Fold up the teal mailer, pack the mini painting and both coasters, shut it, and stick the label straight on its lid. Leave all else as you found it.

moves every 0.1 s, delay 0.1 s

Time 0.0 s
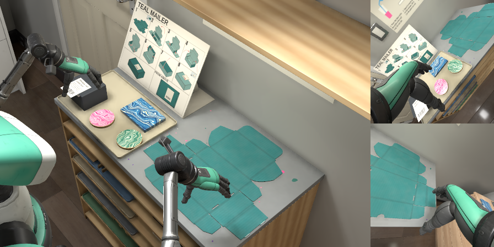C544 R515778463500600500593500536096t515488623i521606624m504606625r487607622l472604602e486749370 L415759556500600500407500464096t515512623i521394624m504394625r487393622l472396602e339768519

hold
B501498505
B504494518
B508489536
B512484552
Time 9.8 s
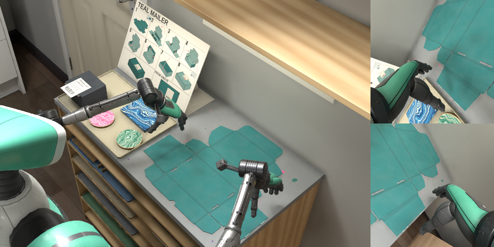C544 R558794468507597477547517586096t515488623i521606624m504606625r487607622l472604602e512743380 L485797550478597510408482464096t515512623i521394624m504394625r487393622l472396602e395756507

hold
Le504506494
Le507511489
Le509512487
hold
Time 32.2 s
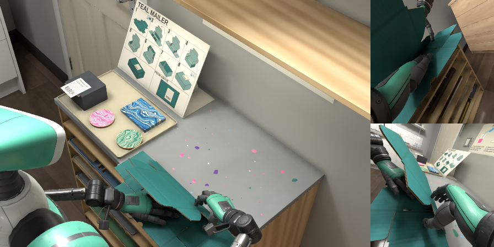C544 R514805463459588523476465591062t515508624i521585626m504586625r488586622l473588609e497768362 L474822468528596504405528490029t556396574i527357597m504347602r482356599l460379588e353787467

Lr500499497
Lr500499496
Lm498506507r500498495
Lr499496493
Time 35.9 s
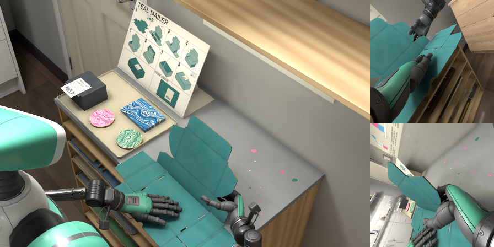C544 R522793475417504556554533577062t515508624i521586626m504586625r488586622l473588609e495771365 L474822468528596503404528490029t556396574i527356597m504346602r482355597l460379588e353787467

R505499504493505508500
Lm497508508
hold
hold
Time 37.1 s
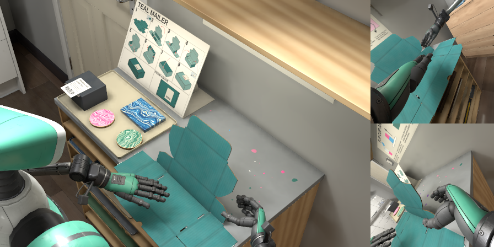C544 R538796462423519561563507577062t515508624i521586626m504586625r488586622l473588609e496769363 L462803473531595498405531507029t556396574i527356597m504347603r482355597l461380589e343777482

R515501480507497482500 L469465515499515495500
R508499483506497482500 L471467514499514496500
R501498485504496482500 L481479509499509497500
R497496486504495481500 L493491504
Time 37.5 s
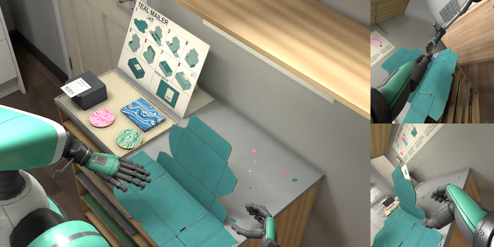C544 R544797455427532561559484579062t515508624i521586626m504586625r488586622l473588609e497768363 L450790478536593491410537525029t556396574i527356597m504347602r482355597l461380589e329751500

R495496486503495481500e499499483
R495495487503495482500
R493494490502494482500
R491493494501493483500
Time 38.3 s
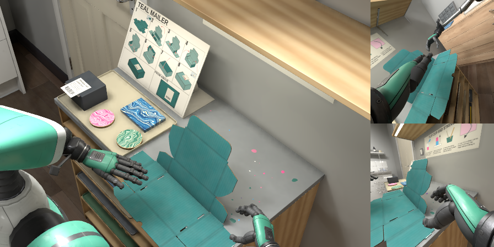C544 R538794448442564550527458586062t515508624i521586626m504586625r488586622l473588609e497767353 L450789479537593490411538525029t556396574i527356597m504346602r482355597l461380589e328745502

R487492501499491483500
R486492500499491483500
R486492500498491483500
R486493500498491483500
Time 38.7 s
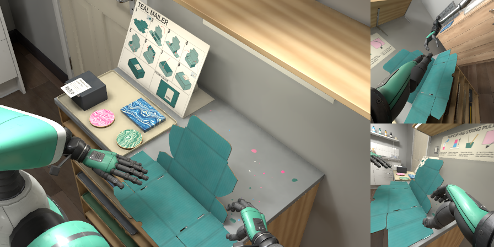C544 R533791447453578541504455589062t515508624i521586626m504586625r488586622l473588609e497765349 L450789479537593490411538525029t556396574i527356597m504346602r482355597l461380589e328745502

R487493500499491483500
R487493500499491484500
R492495500499494490500e503493494
hold
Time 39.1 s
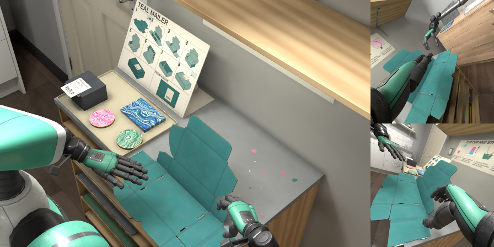C544 R528789447468588535483459589062t515508624i521586626m504586625r488586622l473588609e498763346 L450789479537593490411538525029t556396574i527356597m504346602r482355597l461380589e328745502

hold
R500500500
hold
Lt510507504i499505505m500502502
Lt522532520i497514514m500512511r501506506
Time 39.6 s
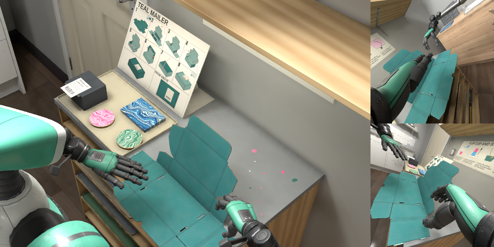C544 R528789447468588534482459589062t515508624i521586626m504586625r488586622l473588609e499762345 L450789479537593490411538525029t556396574i527356597m504346602r482355597l461380589e328745502

Lt514562538i495529523m500526518r502512511l503503503
Lt481586545i495530521m500534517r504528520l506507507
Lt441587532i497521513m500535513r504525516l510514512
Lt448558514i498512506r503518510l507510508
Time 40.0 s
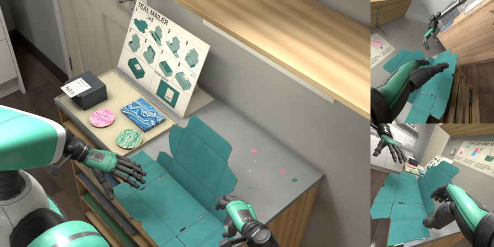C544 R528789447468588534482459589062t515508624i521586626m504586625r488586622l473588609e499762345 L450789479537593490411538525060t572451610i523382618m504371619r484368609l464384593e328745502

Lt467529501r502514505l504506505
Lt491513497r501509503l502502502
R498500501500499499500 L500500499t493500500i500504502m500504500r500509502l501503502
R490501509498495495500 L500503498499502497500t495491500i500509502m500509500r500510501l501506503
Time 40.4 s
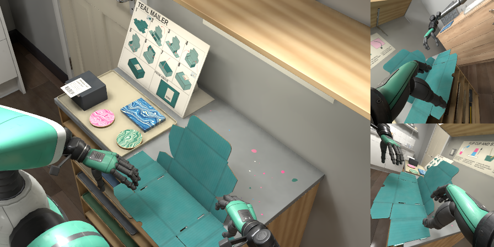C544 R528789447468588534482459589062t515508624i521586626m504586625r488586622l473588609e499762345 L450789479537593490411538525096t520509624i521393624m504393626r488391621l471395602e328745502

R481501519496491490500 L501507497498503494500i500511501m500512500r500513500l501508504
R476502525494489487500 L501509498497503492500t499489500i500513500m500512500r500513500
R475502525494489486500 L501509498497503492500t500490500i500510500m500512500r500512500l501504502
R475503524495489486500 L501509498497503493500t500490500i500511500m500512500r500511500l500506503
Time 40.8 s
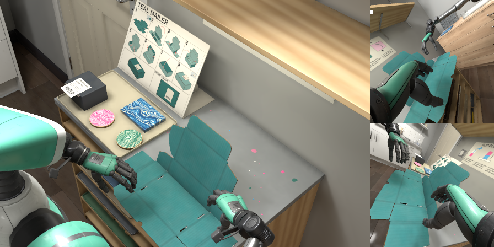C544 R522790453475593527469466589062t515508624i521586626m504586625r488586622l473588609e500762350 L450791477542590486415544527079t515499625i521406626m504405626r488405621l472403606e328745502

R475503523495488487500 L502510498497502492500t500494500i500503500m500502500r500506500l500509503
R475503523495488487500 L502511498498502492500t501480498i500511499m500504499r500504500l500510502
R475502524495489487500 L502513498498501492500t500498500i500502500m500503500l500506501e495527478
R475505524494489488500 L501514497497499491500t500488499i500508500m500507500e493533468
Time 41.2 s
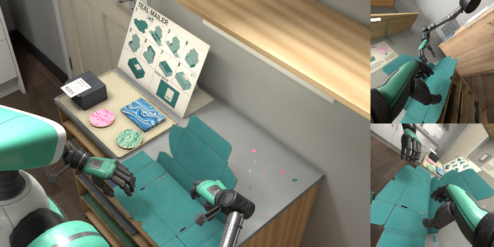C544 R512791462490598517449480584062t515508624i521586626m504586625r488586622l473588609e503761359 L451795477551584481421555528058t515488625i521416625m504413625r488415621l472412609e327749499

R477510522494490490500 L500516497497498490500t499508500i500498500m500502500e493538458
R482523519493493496500 L499518497497498490500e495539452
R488533515492497502500 L500518496497498490500e500535452
R494537509494499503500 L501518496497498490500e504530454
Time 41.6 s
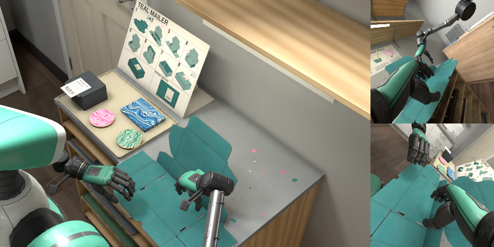C544 R503796471501600508436495577062t515508624i521586626m504586625r488586622l473588609e503762371 L452801475562575479429566524052t515485624i521419625m504418625r488416621l472414609e325763483

R497533504497500502500 L501518496497498490500e507525457
R499526501 L501518496497498490500e510522462
R499519500500500500500 L502517497497498491500
R500511500 L508512500498498493500
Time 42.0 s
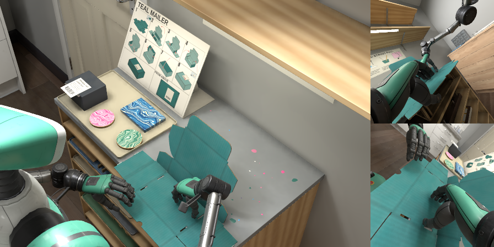C544 R501810473498600501436498577062t515508624i521586626m504586625r488586622l473588609e500764376 L453808474573564478439577519056t515489624i521418625m504417625r488416621l472414609e328775466

L514508505
L520505508499500499500
L521502509
L515500506
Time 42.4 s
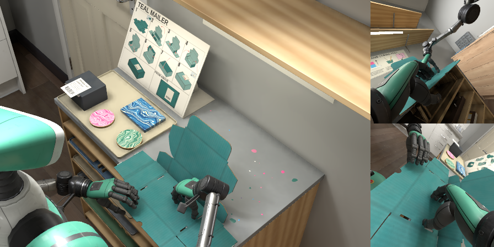C544 R501810474499600501436499576064t515507624i521586626m504586625r488586622l473588609e500764377 L458812475578558477444581517056t515489624i521418625m504417625r488416621l472414609e334780461

Rt499503500 L506500503
hold
Rt499503501
Ri500499499
Rt499504501
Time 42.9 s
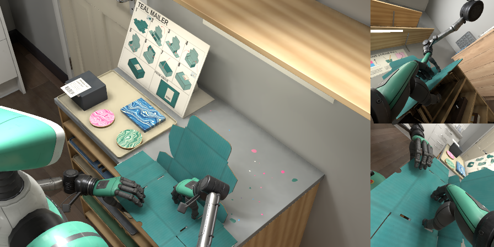C544 R501810474499600501436499576064t516507624i521586626m504586625r488586622l473588609e500764377 L461812476578558477444581517056t515489624i521418625m504417625r488416621l472414609e337782463

Rt498504501
Ri500501500 L502501502
hold
Rt498504500
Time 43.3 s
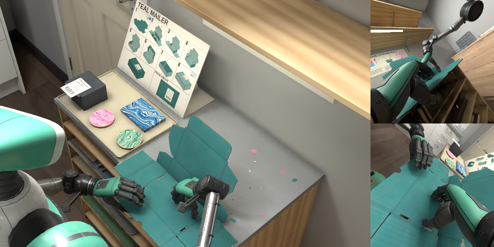C544 R501810474500600500436500577063t516507625i521585625m504586625r488586622l473588609e500764377 L461812477578558477444581517056t515489624i521418625m504417625r488416621l472414609e337782463

L501500500
Rt499504499i500497500m500499500
Rt500511499i500493500m500496500 L501494500
Rt500515499i500492500m500495500 L502484500501500501500
Rt500513500i500496500m500496500 L502476500501500502500e489490516
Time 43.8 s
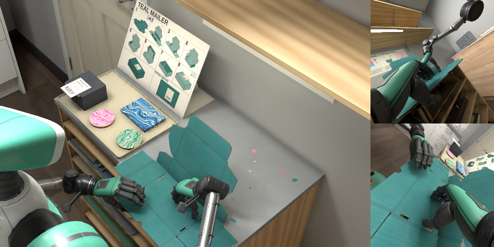C544 R501810474500600500436499577062t516507624i521583625m504586625r488586622l473588609e500764377 L461811477578558477444581517056t515489624i521418625m504417625r488416621l472414609e337782463

Rt499510500i500500501m500499500 L502473500501500502500
Rt499506500i500502500m500501500 L504473502501501504500
Rt499503500i500503500 L508474503502503507500
Rt499502500m500502500 L513476505503503512500t500495500
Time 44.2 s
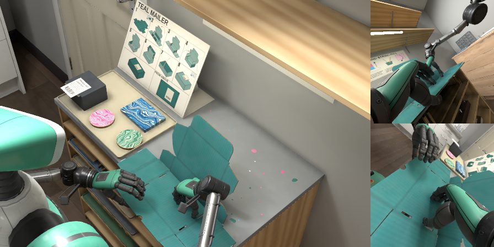C544 R502810474499600501436499577056t516511624i520580625m504583625r488586622l473588609e500764377 L462802476576562478441579518061t515493624i521418625m504417625r488416621l472414609e333777471

Rt499501500i501504500 L517479507505502515500t500493501
Ri501504501 L514484508505501513500t500492501
Rt499500501 L507491506502500507500t500490501
Lt499490500
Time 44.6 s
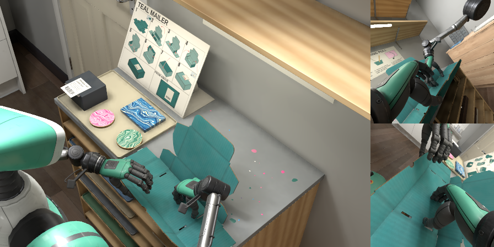C544 R502810474499600502436498577056t516510624i520580625m504583624r488586622l473588609e500764377 L467794478563575480429566525062t516495625i521418625m504417625r488416621l472414609e337764496

Rt499500500i501504500 L501499501t498490500
Lt498490499
Rt499499500 Lt498490499
R500512498498499502500 Lt498490499
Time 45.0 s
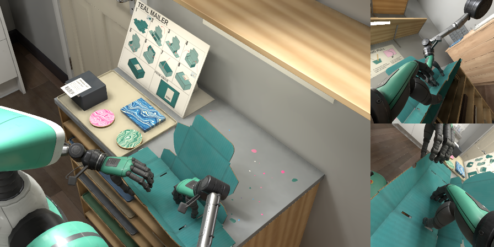C544 R502810474499600501436498577058t516510624i521581625m504585625r488586622l473588609e500765377 L467794479561576480428565524059t516492625i521418625m504417625r488416621l472414609e337762498

R500513498497500503500
R500515498496500503500 Lt498491499
hold
R501515497498499502500
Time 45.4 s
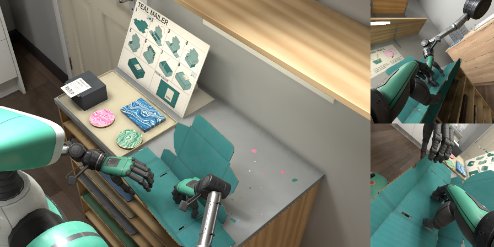C544 R501810474497600498436499577059t515509624i521583625m504584624r488586622l473588609e500764379 L467794479561576480428565524057t516489624i521418625m504417625r488416621l472414609e338762498

hold
hold
L503500505501502501500
L505500509501503501500
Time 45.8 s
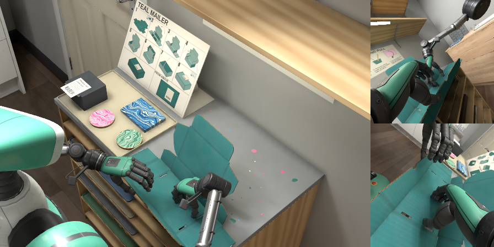C544 R501810474497600497436500576060t516509624i521583625m503584624r488586622l473588609e500764380 L467794479561576480428565524056t515488624i521418625m504417625r488416621l472414609e338762498

L507499511501503502500t498494500
L508499511501503503500t497495500
L509499510502502505500t496497500
L511499508502499506500t495498500
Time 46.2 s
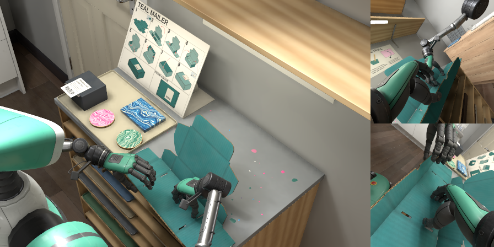C544 R502810474497600497436500577060t516509624i521584625m503584624r488586622l473588609e500764380 L468793482559578478427563528053t517485624i521418625m504417625r488416621l472414609e340762499

L512499508503498507500t495500499
L511499507503498506500t494501499
L508500506502499504500
L504501505501499502500t493501500
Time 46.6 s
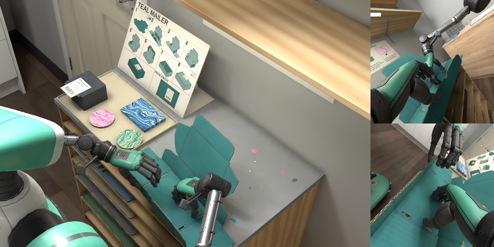C544 R502810474497600497436500577060t516509624i521584625m503584624r488586622l473588609e500764380 L472793484552583481422555528053t517486624i521418625m504417625r488416621l472414609e345759504

Lt493501500
Lt493502500
L503502503t493502500
L506503506501500502500
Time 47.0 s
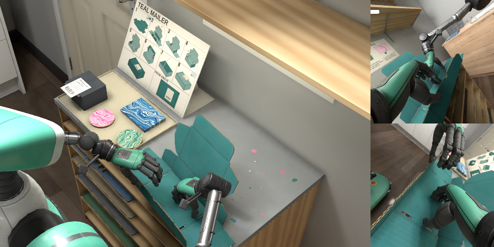C544 R502810474497600497436500577060t516509624i521584625m503584624r488586622l473588609e500764380 L472793485551584482421554528054t516487624i521418625m504417625r488416621l472414609e346759505

L509504508502500504500t493502499
L511504510502500505500
L511505510502499505500t493502499
L511506509502498505500
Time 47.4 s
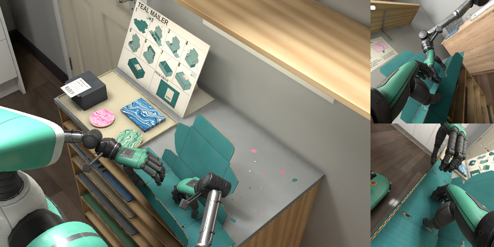C544 R502810474497600497436500577060t516509624i521584625m503584624r488586622l473588609e500764380 L474793486548586484419551529056t515489624i521418625m504417625r488416621l472414609e349760506

L510507508502498505500t494501500
L509508507502499504500
L509509507501499504500
L509510506501498504500
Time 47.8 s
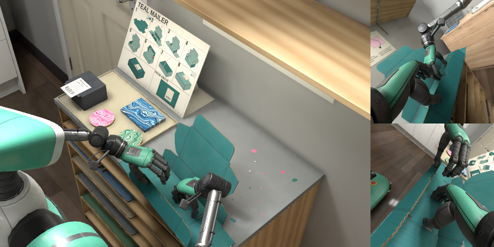C544 R502810474497600497436500577060t516509624i521584625m503584624r488586622l473588609e500764380 L477795489543589487415545528057t514489624i521418625m504417625r488416621l472414609e354761506

L508511506501498503500
L505508504501499502500
Lt497502500
Lt498502500
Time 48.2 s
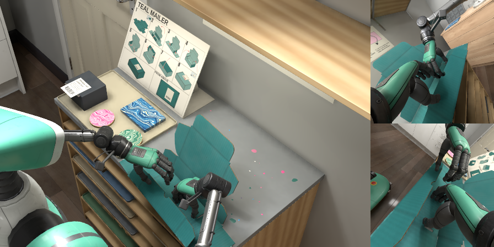C544 R502810474497600497436500577060t516509624i521584625m503584624r488586622l473588609e500764380 L480797490540591488413541526056t513489624i521418625m504417625r488416621l472414609e357762506

hold
hold
Lt499502499
Le500513489
Lt499503500e501523479
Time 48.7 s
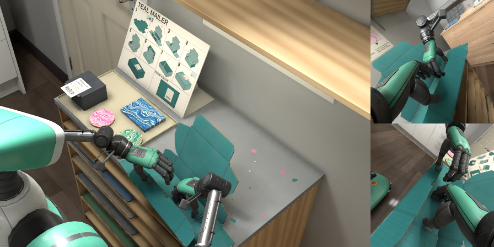C544 R502810474497600497436500577060t516509624i521584625m503584624r488586622l473588609e500764380 L480797490539591489413541526056t514489624i521418625m504417625r488416621l472414609e357762506

L501505501t499502500e502528474
Le504526473
Le506526471
L501504502e506521475
